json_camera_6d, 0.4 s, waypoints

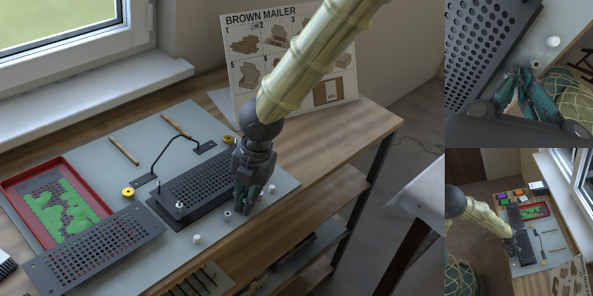R 52 118 1036, -9 74 66, 89 36 -28, 9. Base. Camera 798, 9 -74 -66
{"arm": {"position": [0.052, 0.118, 1.036], "rotation": [0.443, -0.564, 0.696, 0.892, 0.357, -0.279], "gripper": 0.009}, "base": [0.000, 0.000, 0.000]}

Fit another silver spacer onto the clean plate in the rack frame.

{"arm": {"position": [0.054, 0.086, 1.020], "rotation": [0.444, -0.565, 0.696, 0.891, 0.358, -0.278], "gripper": 0.006}, "base": [0.000, 0.000, 0.000]}
